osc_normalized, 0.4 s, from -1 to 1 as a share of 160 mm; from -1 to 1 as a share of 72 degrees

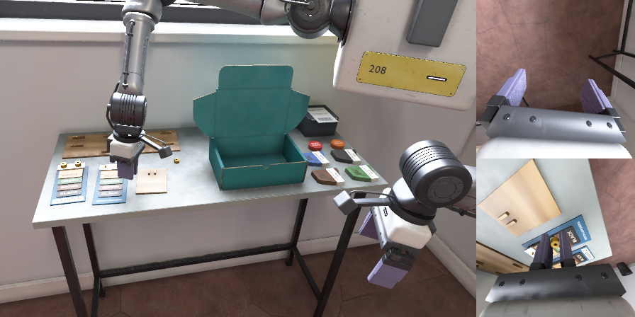R 252 -610 859, 5 -9 -99, 99 12 4, 15. L 443 -36 963, 2 -16 -99, -100 -9 0, 94. Base. Camera 900 -199 1395, -82 -16 -54, -25 97 8

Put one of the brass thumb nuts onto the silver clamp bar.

[-0.248, -0.262, -0.013, 0.022, 0.053, 0.444, 1.00, 0.000, 0.000, 0.000, 0.000, 0.000, 0.000, -1.00, 0.000, 0.000, 0.000]
